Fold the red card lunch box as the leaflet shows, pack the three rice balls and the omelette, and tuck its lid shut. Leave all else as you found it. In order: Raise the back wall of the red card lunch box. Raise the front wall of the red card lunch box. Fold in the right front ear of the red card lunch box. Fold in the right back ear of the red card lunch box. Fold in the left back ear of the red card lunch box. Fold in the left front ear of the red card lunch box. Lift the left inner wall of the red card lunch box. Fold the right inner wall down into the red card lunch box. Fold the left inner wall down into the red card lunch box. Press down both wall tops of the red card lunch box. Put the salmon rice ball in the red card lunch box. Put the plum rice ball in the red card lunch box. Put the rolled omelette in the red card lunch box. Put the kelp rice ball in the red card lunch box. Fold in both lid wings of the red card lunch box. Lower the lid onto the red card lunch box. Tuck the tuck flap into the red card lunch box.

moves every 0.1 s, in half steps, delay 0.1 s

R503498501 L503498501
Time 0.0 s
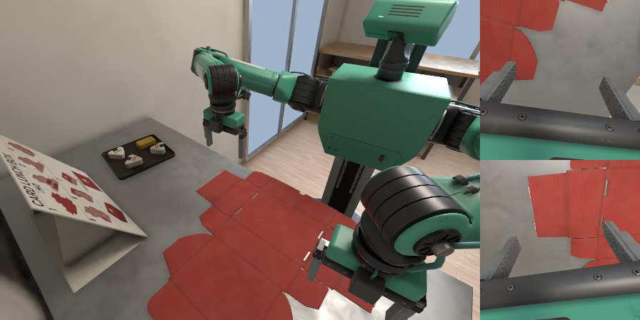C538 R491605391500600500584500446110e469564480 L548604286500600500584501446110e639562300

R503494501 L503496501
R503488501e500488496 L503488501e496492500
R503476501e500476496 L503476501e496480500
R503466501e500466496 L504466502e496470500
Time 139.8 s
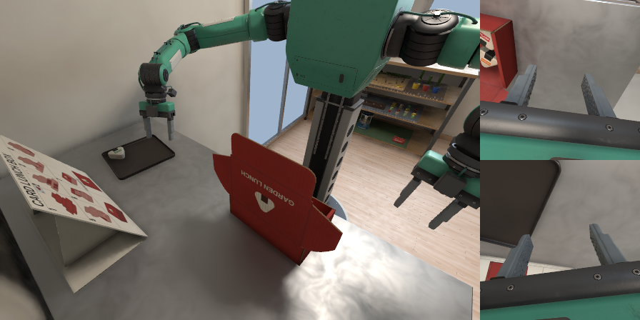C538 R426615425495597475598499478075e445552530 L596600325476597495570514430060e699535349

R400500544501528502500
R399498545498528501500
R399498545498528501505
R397498546501530502500
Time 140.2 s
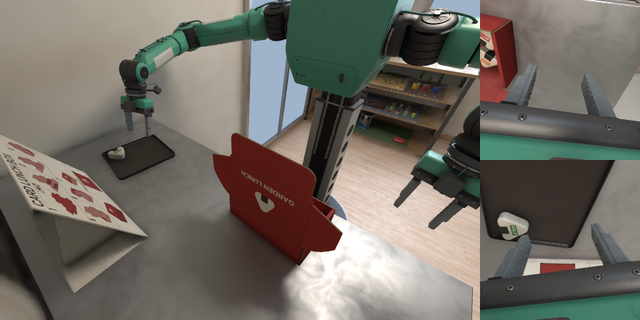C538 R404615434490597476590499457079e445550532 L596600325476597495570514430060e699535349

R406498541501528502500e494496482
R443498526500516500500
hold
R501498502
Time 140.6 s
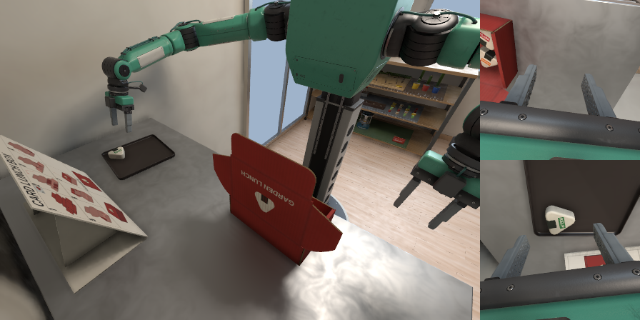C538 R385615443486597479581499442084e445550531 L596600325476597495570513430060e699535349

hold
R499504498501500502497
R488528484501500502496
R478556469
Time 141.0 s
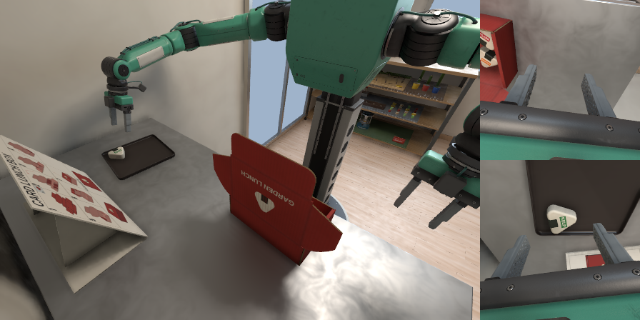C538 R385616442485597479581500442081e444550530 L596600325476597495570514430060e699535349

R475568461500500500497
R477566465
R484560477498500501497
R489554485
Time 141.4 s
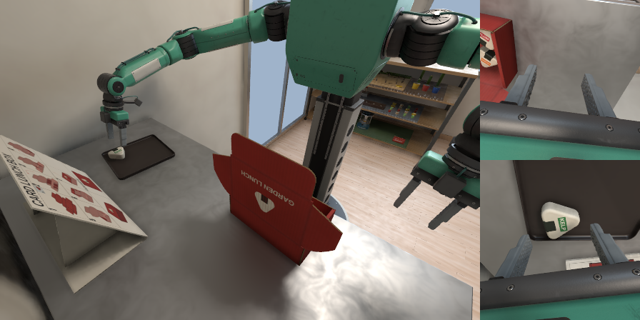C538 R379629435485597479581500442077e444557518 L596600325476597495570514430060e699535349

R493550492500502500497
R496546493e505518465
R498528497
R500508500
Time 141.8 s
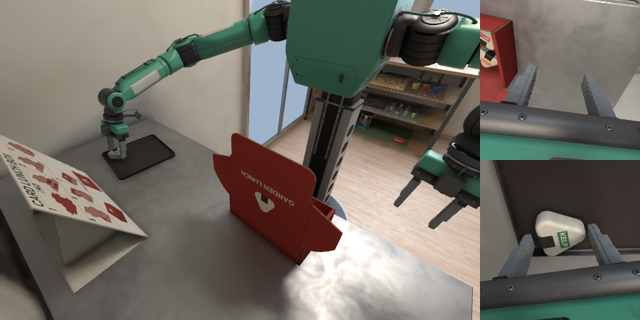C538 R377641432486597479581499441071e445562511 L596600325476597495570513430060e699535349

hold
R503496501498500501497
R501498502498500501496
R501498502
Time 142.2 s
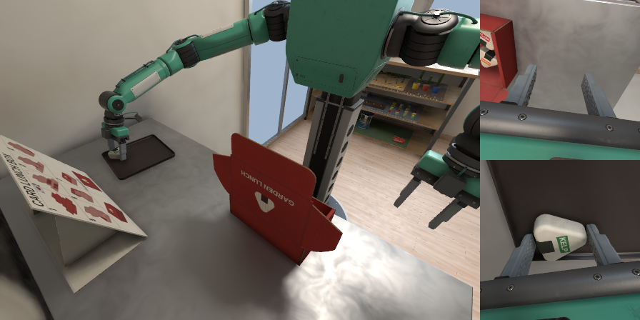C538 R377642432485597479581500441067e445562511 L596600325476597495570514430060e699535349

R501498502500500500497
hold
R501498502500500500497
hold
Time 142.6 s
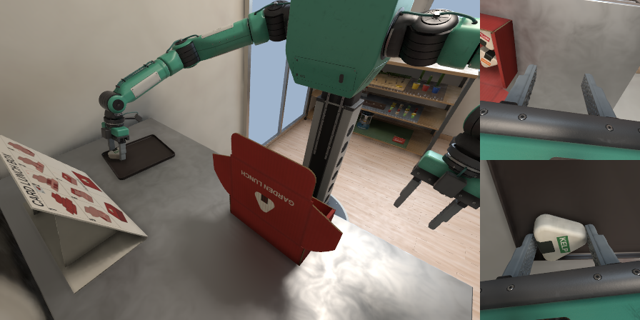C538 R377642432485597479581500441064e445562511 L596600325476597495570514430060e699535349

R503498501500500500497
hold
R501498502500500500497
hold
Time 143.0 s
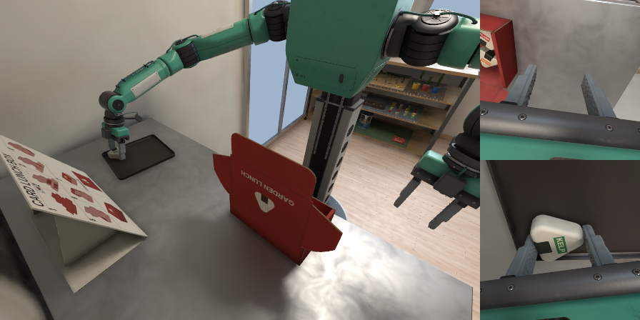C538 R377642432485597479581500441057e445562511 L596600325476597495570514430060e699535349

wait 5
R503498501
hold
R503498501
hold
hold
R503468501
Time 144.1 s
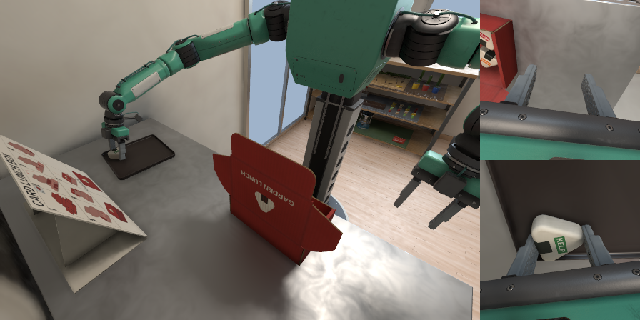C538 R377642432485597479581500441056e445562511 L596600325476597495570514430060e699535349

R504440502
R514428508
R531434517
R553436525
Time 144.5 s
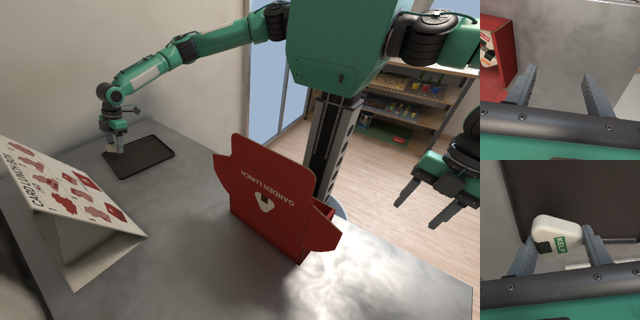C538 R380631433485597479581500441056e444557518 L596600325476597495570514430060e699535349

R574438531e502466571
R584442537500502500500e506464575
R590442540e511468575
R592444539e513472566
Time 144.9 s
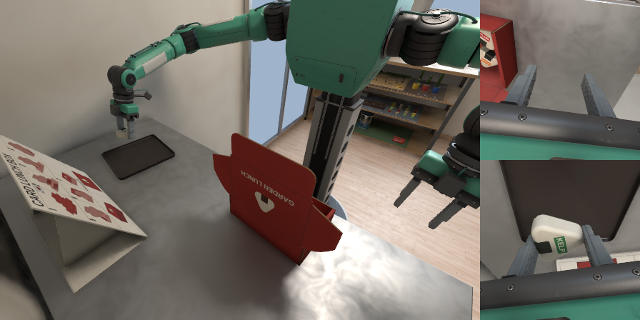C538 R395618439484597479580500440056e446550535 L596600325476597495570514430060e699535349

R592444539e515472563
R593446534e516474555
R594450527500502500500e514478545
R593460513
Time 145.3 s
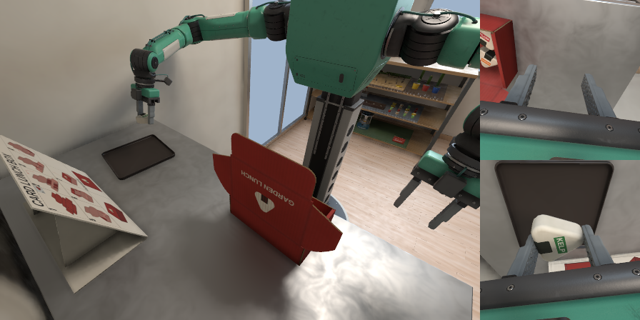C538 R415607446484596479580500440056e449544548 L596600325476597495570514430060e699535349

R597468500501502497500
R597478483501502497500
R598486469
R598492457500502500500
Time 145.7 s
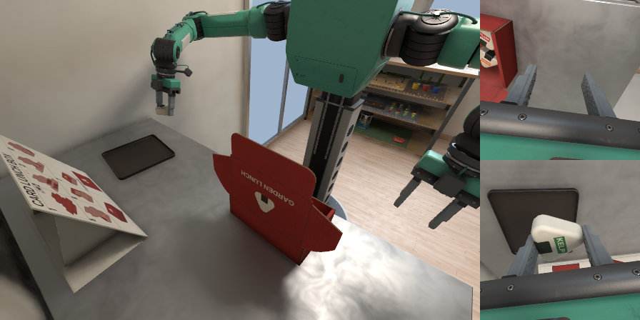C538 R435601445484597480579500439056e449544548 L596600325476597495570514430060e699535349

R599496452500504500500
R600498449e479518427
R599498447499502498500e480516417
R599498447499502498500
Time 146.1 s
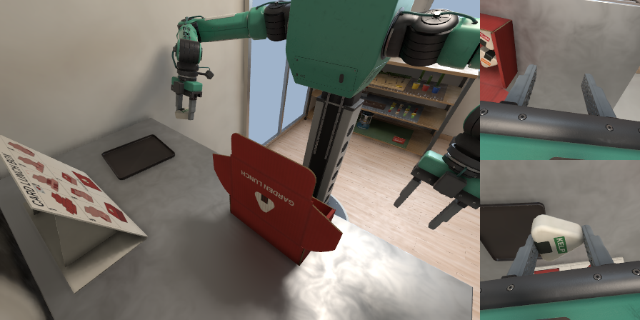C538 R456600434483597480578500437056e445547533 L596600325476597495570514430060e699535349

R600498449500504500500
R600498449
R599498447499502498500
R599498447499502498500
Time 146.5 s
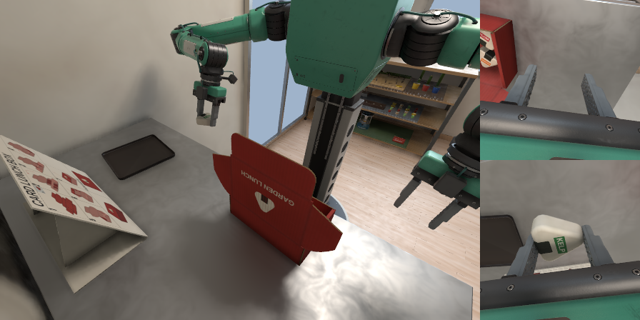C538 R477600422483597480576500435056e443554511 L596600325476597495570514430060e699535349

R597500448500502500500e512520380
R593502444500502500500e520516378
R582502439
R568504430499502498500
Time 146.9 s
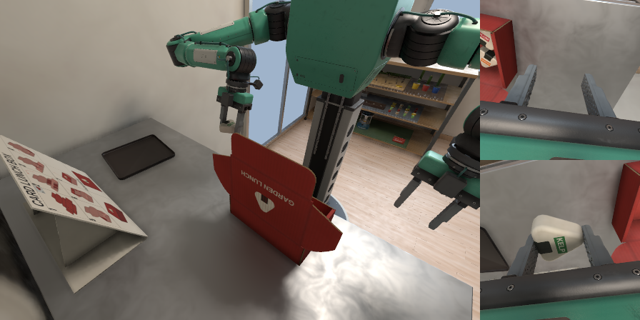C538 R495600411483597481575500434056e445557491 L596600325476597495570514430060e699535349

R556510421
R544514412500502500500
R534518407
R525520400497502499500e544502419
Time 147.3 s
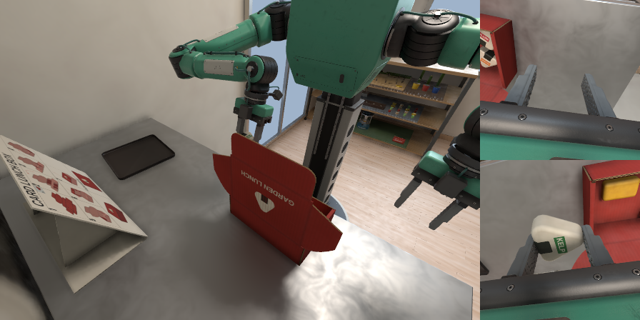C538 R508603393483597482574500433056e453561469 L596600325476597495570514430060e699535349

R519522397497502499500
R516522396
R516526403
R513534419
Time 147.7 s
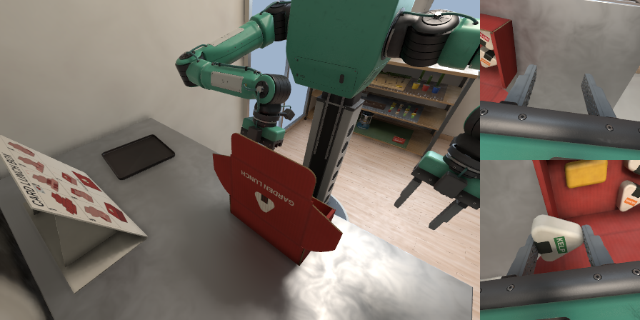C538 R513609368483597482573500432056e466562448 L596600325476597495570514430060e699535349

R510546437498502501500
R505562460
R501574478e525530490
R499578494e517532502
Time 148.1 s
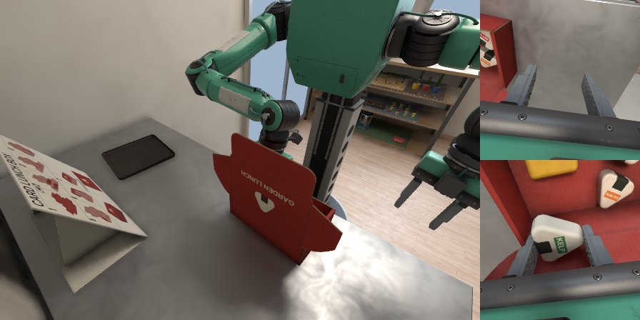C538 R515618356482597482572501431056e473566443 L596600325476597495570514430060e699535349

R498572501e515532505
R500564504499500498500e512530505
R499552503
R499542503
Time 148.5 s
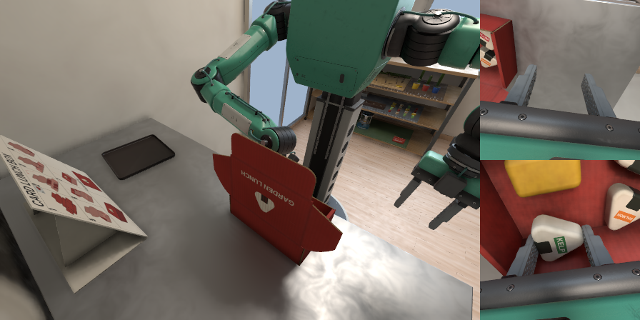C538 R515634355482597481572500431056e476573443 L596600325476597495570514430060e699535349

R499534503498500501514
R499520503
R499504503
hold
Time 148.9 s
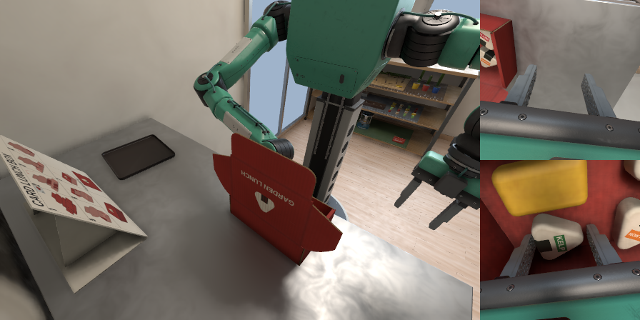C538 R515642355482597481572500431070e477576444 L596600325476597495570514430060e699535349

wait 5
R498498504
hold
hold
hold
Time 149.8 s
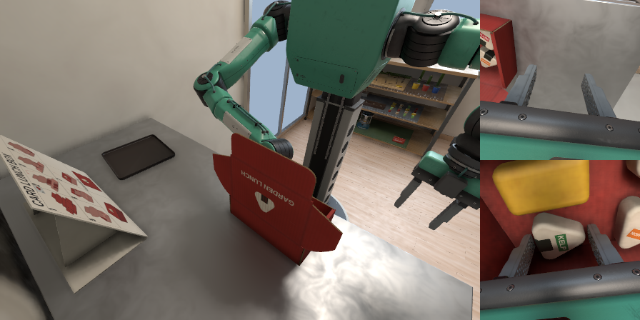C538 R515642355482597481572500431070e477576444 L596600325476597495570514430060e699535349

R501470502
R501440502
R499418503e485460490
R501412506
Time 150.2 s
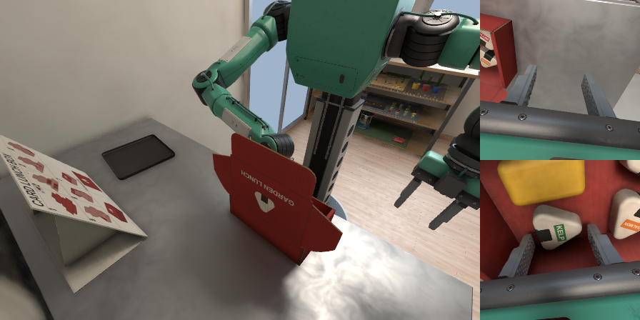C538 R515634355482597481572500431070e475572444 L596600325476597495570514430060e699535349

R510406513
R522406526
R538414545e488466495
R551422561502498499500
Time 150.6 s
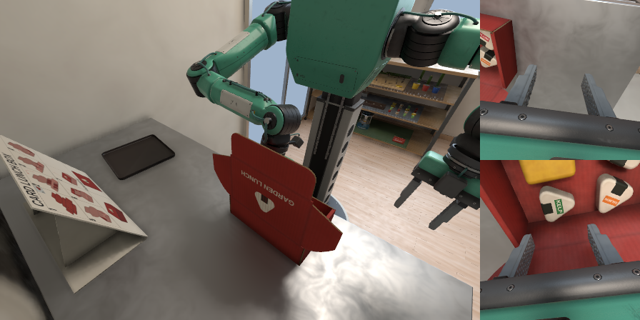C538 R517616357482597481572499431070e472566443 L596600325476597495570514430060e699535349

R553428560503492501500
R545434550503484501500 L496498505497504499503
R529438534505472501500 L480500509498524497500
R514442520509460499497 L462500515496544493500
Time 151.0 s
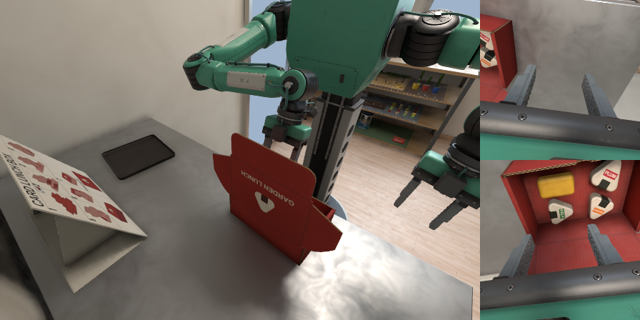C538 R528601368483597481576500435070e470560442 L596600325476597495569513429063e699536348

R503446505511452498500 L452500516495554491500
R497448499512446500500 L450502517495558491500
R496448498512440500500 L453500518495560491500e443518461
R496448498512440500497 L455500519492560491503e440518463
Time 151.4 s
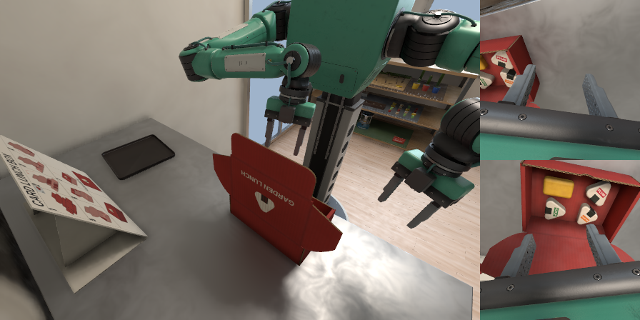C538 R529589370490598483594504466067e468552441 L587601328481598500538508408063e689541341

R495446499510438501500 L454500517492562491500
R495446499510438501500 L454502517494562490500
R495448499512440500500e500454493 L454500517495560491500
R495446499512440500497e499428494 L454500517495560491503
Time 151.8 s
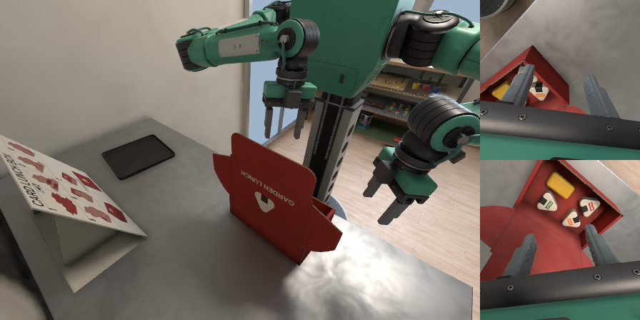C538 R528578369496599488599505511064e467544440 L577602331488599503494502400066e676545334

R496448500510440501500e500432493 L454500517494560490500
R494446501510440501500 L453500515492560491500
R493446500512442500500e509448492 L453500515493558492500
R493450500509448499500e509442495 L458502515495552491500
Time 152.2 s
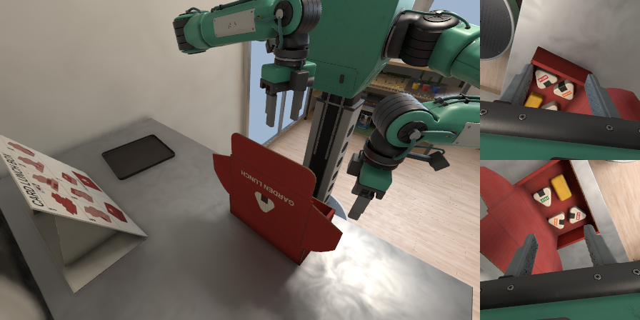C538 R527565368500600497581502558061e468528439 L566602335497600501446500416069e658549328

R497468502504470500500 L474500511497530495500
R499488503503490501500 L491498505499510498500
hold
hold
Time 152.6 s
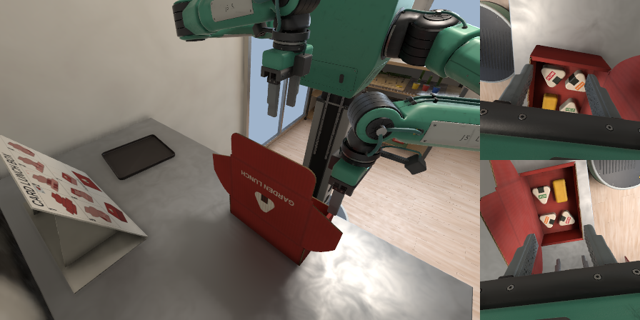C538 R526560367500600500569500572061e469523438 L561603336501600500431500428069e653549327

R500500504
hold
R499500505 L499498505
R499500505 L499498505
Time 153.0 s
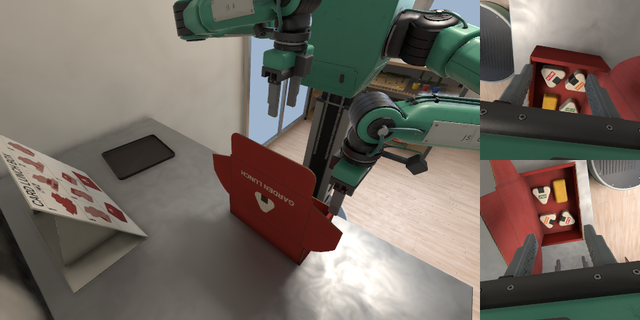C538 R526560367500600500569500572061e469523438 L562603336500600500431500428069e653549327

hold
L499498503
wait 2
R477496467498498501497 L488522507498498501500
R453496430498494501494 L477548509498494501500
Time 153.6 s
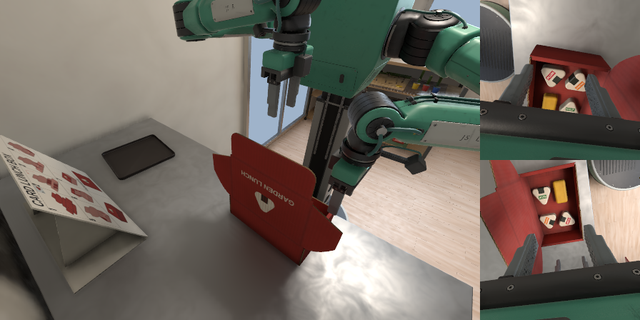C538 R526560368500600500569500572061e469523439 L561603336500600500431500428069e653549327

R446500418 L474558508500494500500
R449504423497496499495 L479554508501494502500
R463514443497496499500 L486548508
R474526462498496501492e519506485 L495542507
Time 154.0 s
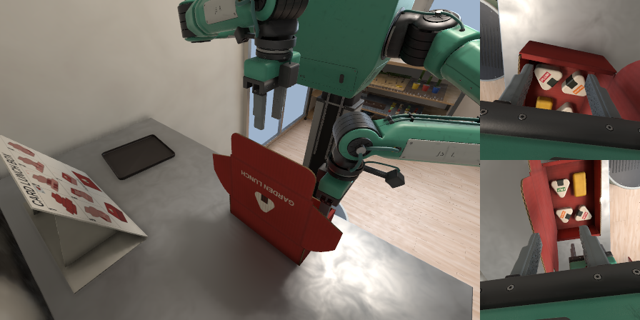C538 R515561352500600500567500575050e474523434 L556614337500600500434500425069e648555327

R486540480 L498532504
R493548492498500501493 L499524503
R497556499 L499520503
R498554501498500501465 L499516503
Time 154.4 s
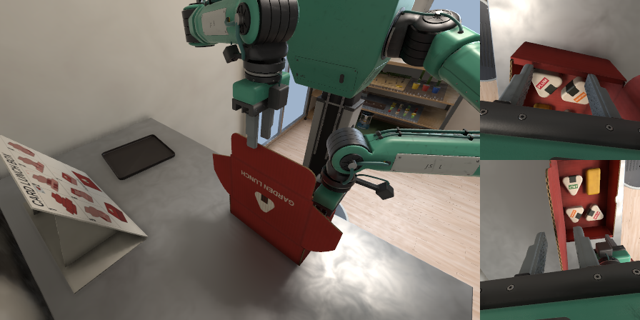C538 R511569346500600499565501576035e476526431 L556622338499600500434500424069e647558328

R501534502 L499508503
hold
L501506502
R498502501497498502500
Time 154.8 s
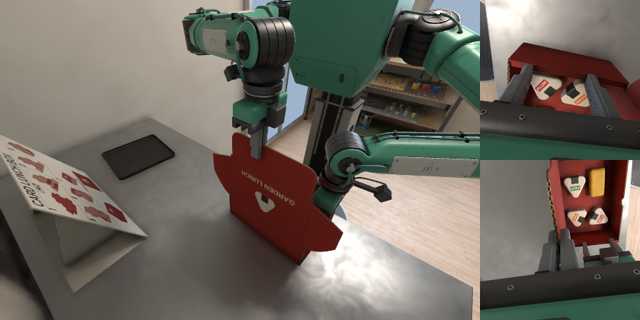C538 R511576346499600499566501575003e476531431 L556624338500600500434500424069e647559328

R494504497479496516500
R491506492461496532500
R490512490450496541500e471488526
R486516487449496543500e476488523
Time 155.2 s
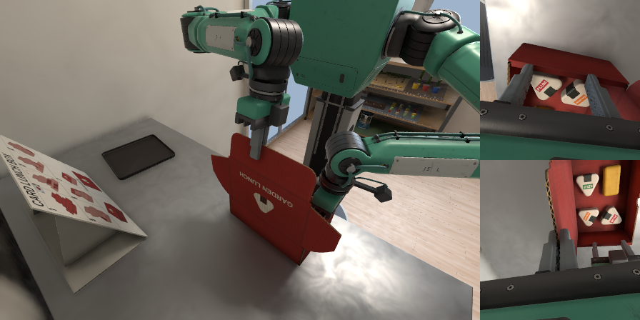C538 R510576344487598486566519573002e473529434 L556624338500600500434500424069e647559328

R485522486449496543500e484494516
R484526484450496541500e491508508 Le497500499
R484530484451496540500
R484532484451496540500
